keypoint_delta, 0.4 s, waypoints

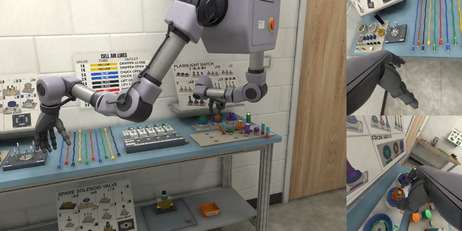R 239 444 1588, -4 98 19, 92 -4 38, 23, tips 15 20 124, 23 72 126, 5 43 72, -11 40 64, -27 38 58. L -431 381 964, 32 93 -19, 78 -37 -51, 96, tips 15 12 123, 26 -105 124, 5 -106 125, -16 -106 122, -40 -102 103. Base. Camera 1402, -1 28 96, 100 3 0

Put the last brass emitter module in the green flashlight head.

R480499480511502466478502495t500501500i500501500m500500501r500500502l500500501 L500500499 B500500500
